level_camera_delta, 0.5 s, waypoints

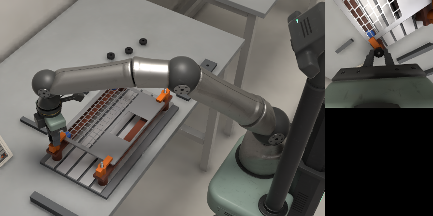R -259 1247 1037, 0 100 0, 51 0 -86, 29. Base. Camera 1349, 4 73 68, 100 -5 0

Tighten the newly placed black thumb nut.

R501500501500498499515 B500500500
